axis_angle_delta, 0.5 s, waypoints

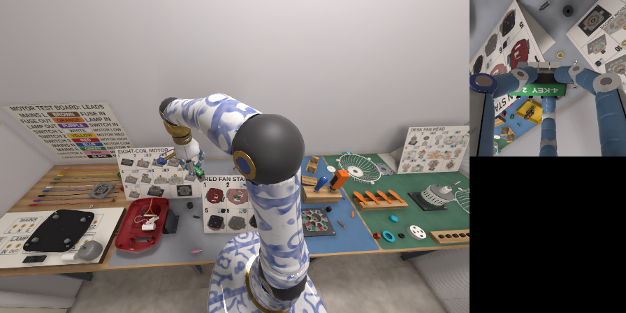R 450 184 1142, 2 -2 -100, 100 1 2, 29, tips 0 -22 145, 17 7 144, -22 14 146. Base. Head -15 45. Camera 19 130 1612, 68 -18 -71, -26 -97 0

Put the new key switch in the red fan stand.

position: -3.8 11.0 -3.5; rotation: -0.03 0.03 1.00 16.1; gripper: 1.4; thumb: 0.0 0.4 -0.2; index: -0.4 0.1 -0.1; middle: 0.9 -0.7 -0.4
head: 0.2 0.0
